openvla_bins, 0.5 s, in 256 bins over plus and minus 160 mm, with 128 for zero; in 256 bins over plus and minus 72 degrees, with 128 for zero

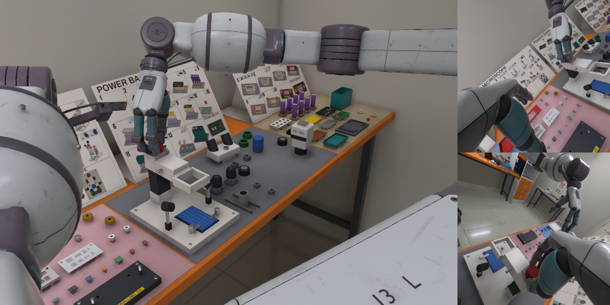R -176 -25 953, 1 88 47, -26 46 -85, 27, tips 21 35 153, 30 84 154, 6 81 154. L -291 79 681, 2 88 47, 48 40 -78, 119, tips 22 14 152, 30 -130 154, 6 -130 154. Base. Camera 608, -2 -88 -47

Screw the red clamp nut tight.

128 129 127 128 191 163 21 129 137 125 127 121 126 128 123 127 128 128 128 128 128 128 255 128 128 128 128 128 128 128 128 128 128 128 128
